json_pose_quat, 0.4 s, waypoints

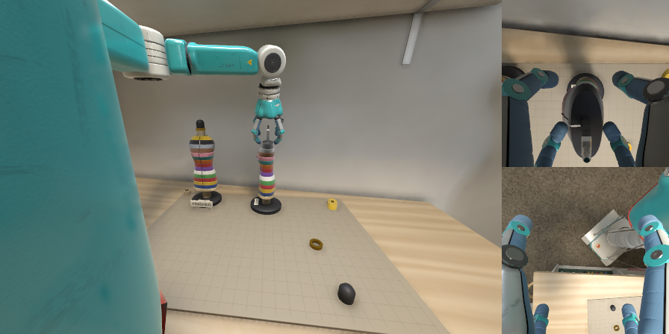R 312 -221 510, -28 -20 -94, -9 98 -19, 126, tips 0 -73 123, 72 0 123, 0 72 123, -72 0 123. L 492 508 255, 22 26 -94, 97 6 24, 68, tips 0 44 123, 44 0 123, 0 -37 122, -37 0 122. Base. Head 56 18. Camera 129 77 334, 54 78 -31, 82 -57 0
{"right": {"position": [0.312, -0.221, 0.510], "rotation": [0.147, 0.032, -0.984, 0.099], "gripper": 0.126, "thumb": [0.000, -0.073, 0.123], "index": [0.072, 0.000, 0.123], "middle": [0.000, 0.072, 0.123], "ring": [-0.072, 0.000, 0.123]}, "left": {"position": [0.492, 0.508, 0.255], "rotation": [0.006, -0.665, -0.727, -0.173], "gripper": 0.068, "thumb": [0.000, 0.044, 0.123], "index": [0.044, 0.000, 0.123], "middle": [0.000, -0.037, 0.122], "ring": [-0.037, 0.000, 0.122]}, "base": [0.000, 0.000, 0.000], "head": [0.969, 0.318]}

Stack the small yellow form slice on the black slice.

{"right": {"position": [0.312, -0.222, 0.510], "rotation": [0.141, 0.032, -0.985, 0.097]}, "left": {"rotation": [0.010, -0.663, -0.729, -0.169], "gripper": 0.075, "middle": [0.000, -0.044, 0.123], "ring": [-0.044, 0.000, 0.123]}, "head": [0.967, 0.320]}
